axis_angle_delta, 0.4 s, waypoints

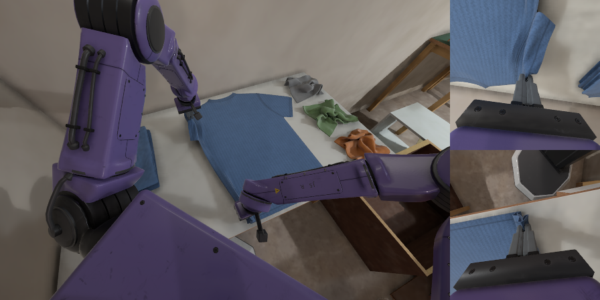R 265 26 847, 0 0 -100, -77 64 0, 4. L 518 439 906, 17 22 -96, -77 63 0, 3. Base. Head 29 57. Camera 111 33 1470, 47 26 -84, 48 -88 0

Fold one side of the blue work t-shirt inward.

right position: 1.4 -1.1 1.7; rotation: -0.87 -0.32 0.39 0.1; gripper: 0.1
left position: 4.1 -3.4 4.5; rotation: 0.80 -0.61 0.03 3.0; gripper: 0.0
base: 0.0 0.0 0.0
